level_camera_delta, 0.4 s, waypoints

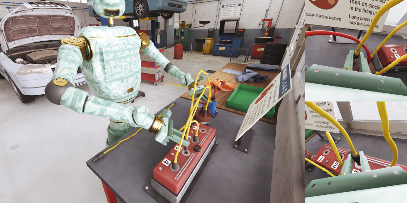R 121 408 437, 86 49 -13, -15 -1 -99, 20. L 333 420 780, 53 46 -71, -80 0 -60, 15. Base. Camera 588, -1 46 89, 100 2 0

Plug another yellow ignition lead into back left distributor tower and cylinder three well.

R503517500500501501480 L502518497500500500485 B500500500
